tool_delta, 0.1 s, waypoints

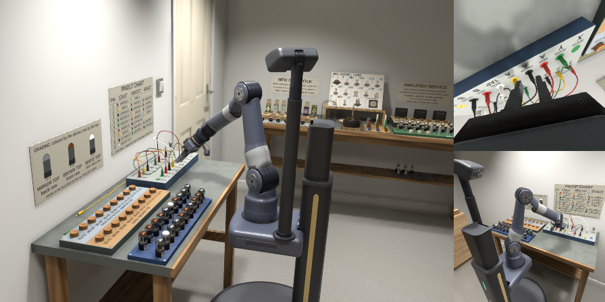R -212 666 1994, -65 76 6, -30 -18 -94, 29. Base. Camera 767, 1 29 96, 100 -3 0

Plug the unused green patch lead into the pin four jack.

R497533497503516530500 B500500500
